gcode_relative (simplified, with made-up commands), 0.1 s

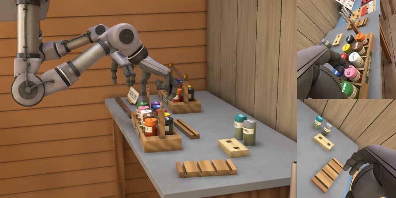R 385 -300 269, 0 1 -100, 100 0 0, 63, tips 14 8 124, 24 85 125, 5 85 126, -11 40 66, -27 38 59. L 375 264 207, 0 -2 -100, -57 82 -2, 78, tips 15 -2 124, 25 -95 126, 5 -96 125, -11 -40 66, -27 -37 60. Base. Camera 49 -1570 588, 23 94 -24, 97 -24 -3

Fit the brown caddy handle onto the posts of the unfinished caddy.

T1 G91 G1 X0.0 Y0.0 Z0.0 A0.0 B0.0 C0.0 S63.2
T2 G91 G1 X5.2 Y22.3 Z-4.7 A0.2 B-0.3 C4.1 S59.9
T2 M100 (thumb) 0.0 -3.6 0.1
T2 M100 (index) -0.3 3.4 0.0
T2 M100 (middle) 0.0 3.7 0.0
